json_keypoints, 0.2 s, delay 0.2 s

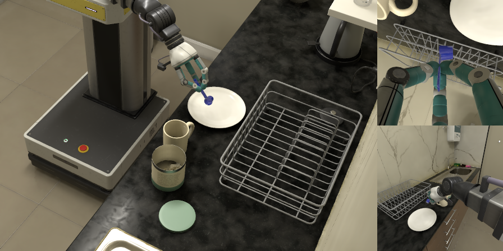R 298 634 158, 20 72 -66, -94 33 7, 1, tips 0 -9 146, 8 3 146, -7 3 145. Camera 1471 1120 1344, -62 -27 -73, -46 88 6
{"arm": {"points": [274.1, 547.2, 237.4, 308.1, 630.6, 157.4, 288.7, 637.4, 158.9], "thumb": [0.0, -9.1, 146.0], "index": [7.6, 3.1, 145.8], "middle": [-6.8, 3.4, 145.1]}}

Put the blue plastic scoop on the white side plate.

{"arm": {"points": [220.4, 561.8, 242.3, 269.5, 646.4, 172.1, 251.8, 646.5, 162.7], "thumb": [0.0, -4.0, 143.1], "index": [3.0, -1.9, 142.4], "middle": [-2.8, 1.6, 143.2]}}
